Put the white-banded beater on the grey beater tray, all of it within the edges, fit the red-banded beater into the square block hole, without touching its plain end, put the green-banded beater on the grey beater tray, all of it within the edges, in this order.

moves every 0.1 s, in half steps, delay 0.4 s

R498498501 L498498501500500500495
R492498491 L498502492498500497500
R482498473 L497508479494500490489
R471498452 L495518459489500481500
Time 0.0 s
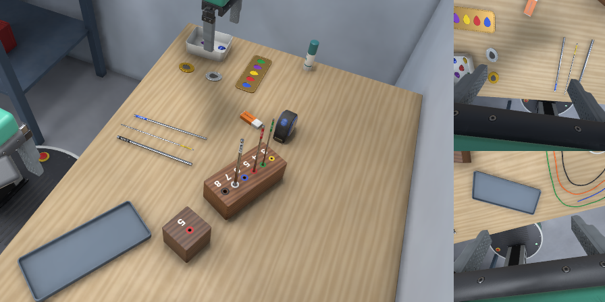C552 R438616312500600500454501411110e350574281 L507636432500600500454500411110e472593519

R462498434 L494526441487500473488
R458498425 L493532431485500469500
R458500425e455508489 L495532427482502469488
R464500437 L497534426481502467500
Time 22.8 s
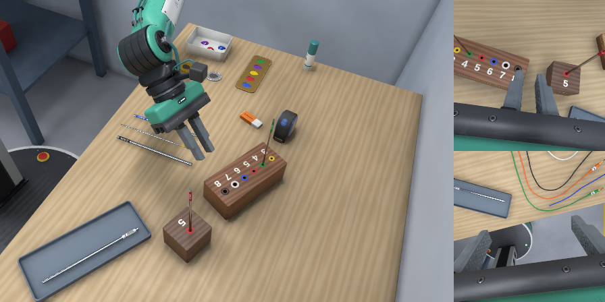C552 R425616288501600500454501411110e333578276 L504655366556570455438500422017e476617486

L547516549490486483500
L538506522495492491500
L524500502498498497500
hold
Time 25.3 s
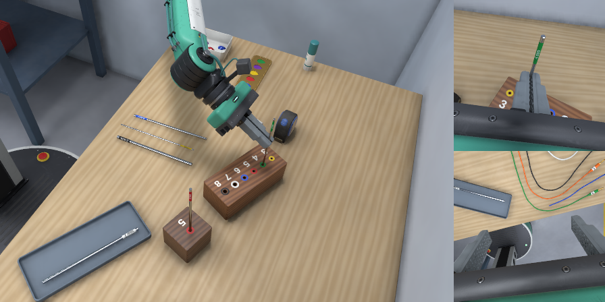C552 R425616288501600500454501411110e333578276 L534661377575550457450500413002e474625493

hold
L497498502
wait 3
L498474501e506482494
L498448501e508472498
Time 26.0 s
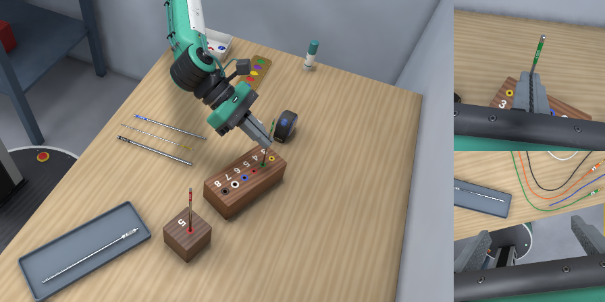C552 R425616288501600500454501411110e333578276 L534661377575550457450500413002e474625493

L498422501e509464500
L495414503501500502500e509460500
L481432511506500510500e509452504
L464464522512500521500e507458505
L452490529517498530500
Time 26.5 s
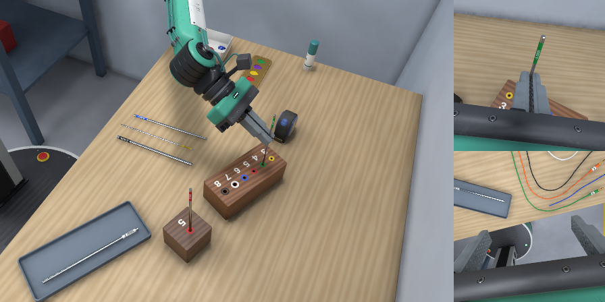C552 R425616288501600500454501411110e333578276 L534654377575550457450500413003e475620494

L445506529519498533500
L439516518517494534500
L438522508516488532500
L437526490515482531500
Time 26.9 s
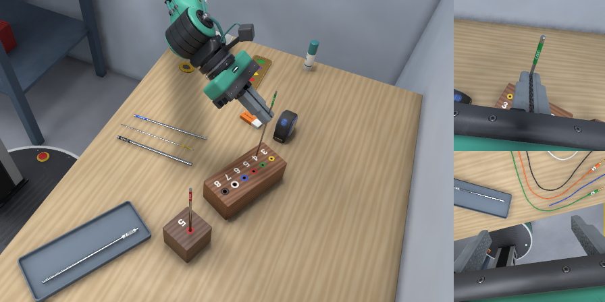C552 R425616288501600500454501411110e333578276 L529643380570560460450500413003e477611496

L439530477514476529500
L439530470510472526500e499504422
L440530467509472525500
L440530467508472526500
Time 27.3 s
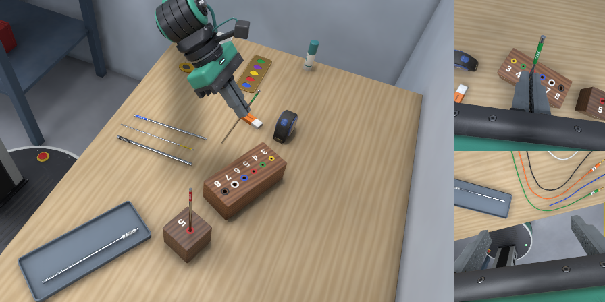C552 R425616288501600500454501411110e333578276 L517647383555579473456499410003e477610490

L439532466506472527500
L439528466503472526500
L439528466503474526500
L439530466503474526500
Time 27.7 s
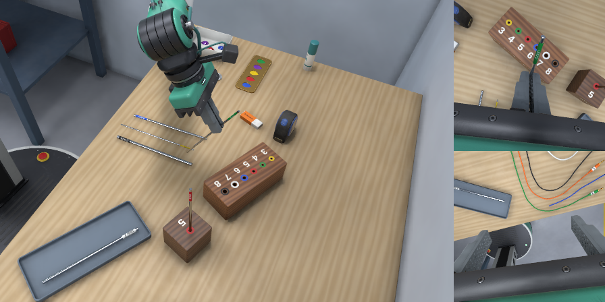C552 R425616288501600500454501411110e333578276 L504653376542590489475500403003e477612474

L438528464500472525500e482522444
L438528464499472526500
L440526463496472525500
L439528461494472526500
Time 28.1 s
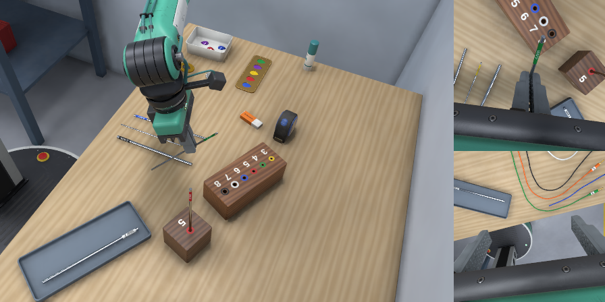C552 R425616288501600500454501411110e333578276 L491660368525597499495500400003e473617461

L439528461494474526500
L439526461493474525500
L439526461491472526500
L441526460491472524500
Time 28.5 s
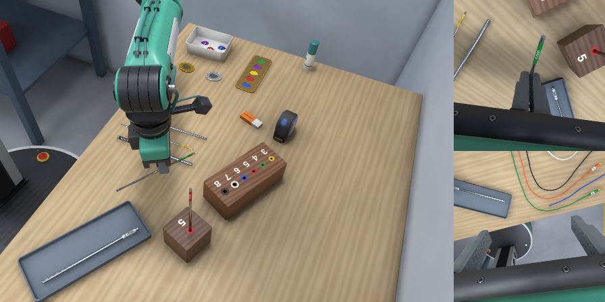C552 R425616288501600500454501411110e333578276 L478667359506600501516500401003e469623452

L440526458489472525500e476534479
L440526458488472523500
L442526459488472523500
L450532464485478522500
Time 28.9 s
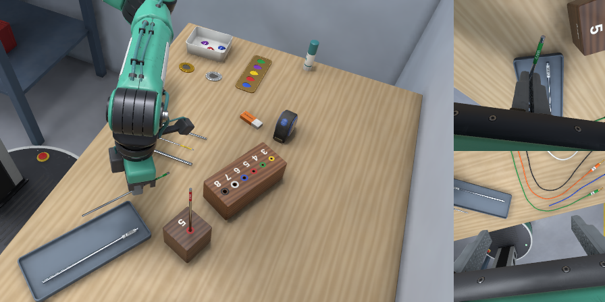C552 R425616288501600500454501411110e333578276 L465673350487599495536500407003e464632446

L459536473483482523500
L476534486486490520500
L491528496489496513500
L498514501
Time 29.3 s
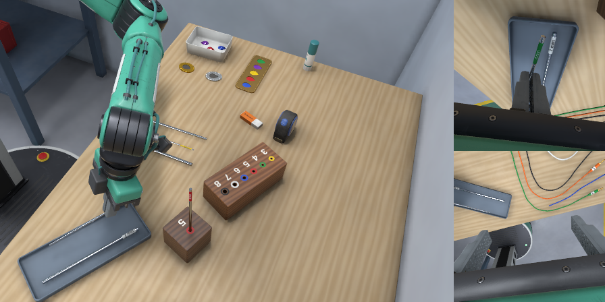C552 R425616288501600500454501411110e333578276 L452679341472595483554501416003e459641444

hold
hold
L498510505
L498524505
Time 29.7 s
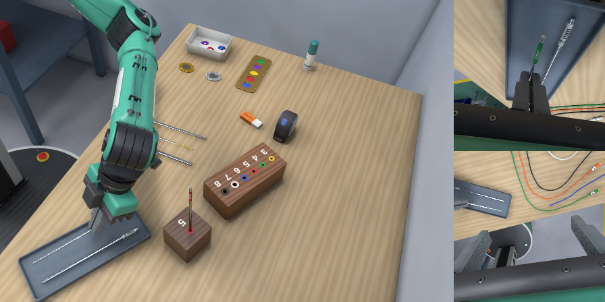C552 R425616288501600500454501411110e333578276 L448686338462588473559500419003e456648446

L498528505
L498522504498500501510
L498512504
hold
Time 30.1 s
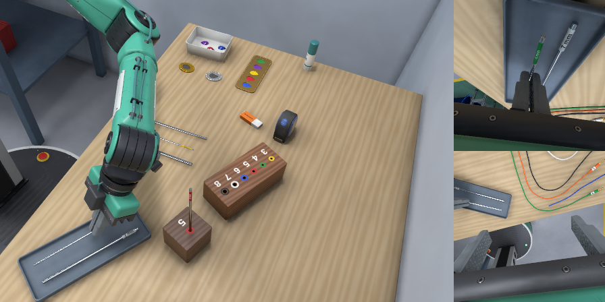C552 R425616288501600500454501411110e333578276 L448689338462589473559500419003e455649446

L499498503
hold
hold
L499478503
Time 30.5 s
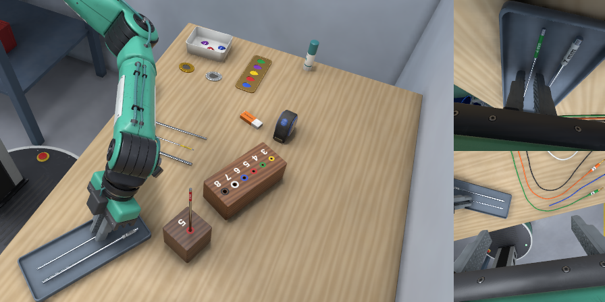C552 R425616288501600500454501411110e333578276 L448692338462588472559500419013e454650447

L498456501502500499507
L496432500504500495500
L491416496507500492520e518452478
L486410492510500485500e517440465
L482418489514502480506e509438456
L483438491512502484500e502450460
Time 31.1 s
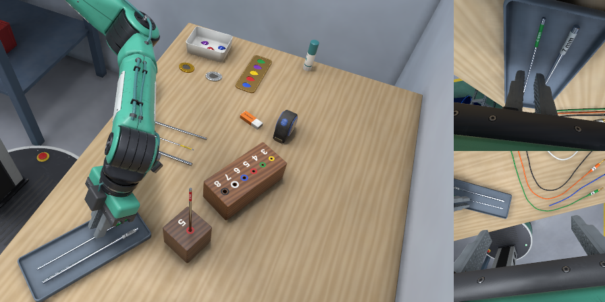C552 R425616288501600500454501411110e333578276 L448684338463589474559500419020e456647446

L488456495507500489500
L496478500
L497492502502500499500
L499498503502500499500
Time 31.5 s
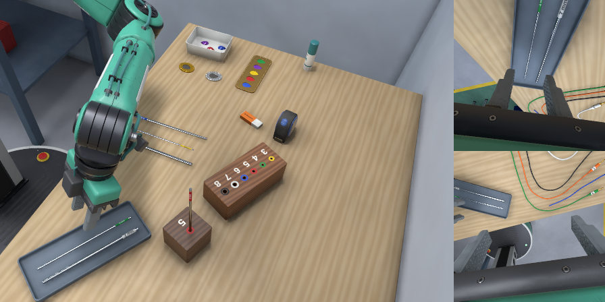C552 R425616288501600500454501411110e333578276 L444668335474595481559500419040e459635438

hold
hold
hold
hold
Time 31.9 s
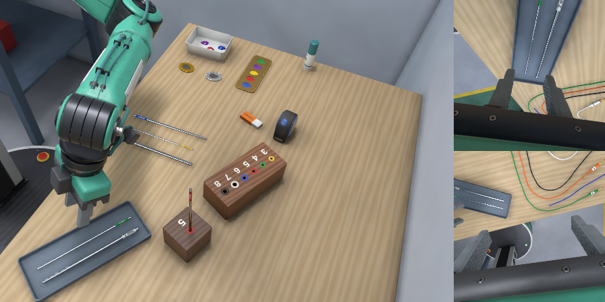C552 R425616288501600500454501411110e333578276 L444665335476596483559500419040e458633437

hold
hold
hold
hold
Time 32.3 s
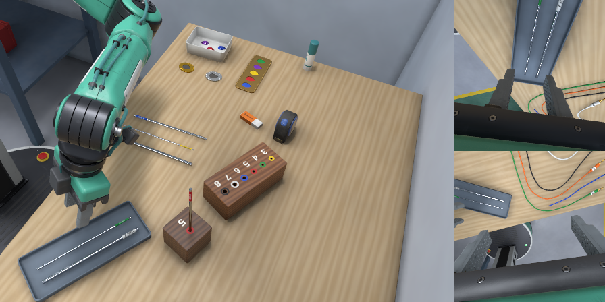C552 R425616288501600500454501411110e333578276 L444665335477596483559500419040e458633437

hold
hold
hold
hold
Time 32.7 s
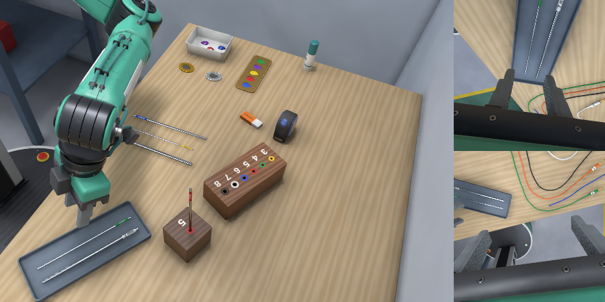C552 R425616288501600500454501411110e333578276 L444665335477596483559500419040e458633437

done
